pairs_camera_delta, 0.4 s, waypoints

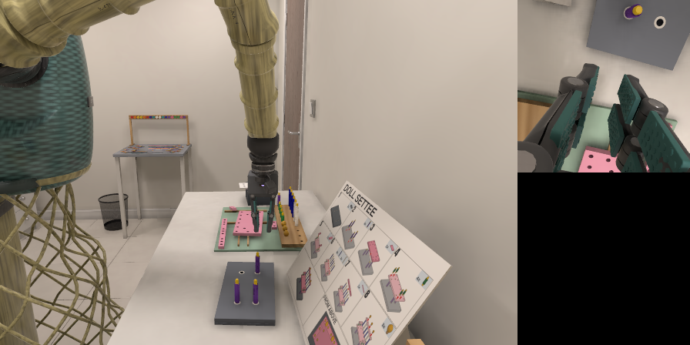R 12 141 940, 0 97 24, -100 -1 5, 22. Base. Camera 493, 0 -97 -25

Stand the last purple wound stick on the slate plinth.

position x=+25 y=-43 z=+138 rotation rx=+0.2 ry=+3.7 rz=+0.5 | base forward=+0 left=+0 turn_left=+0.0
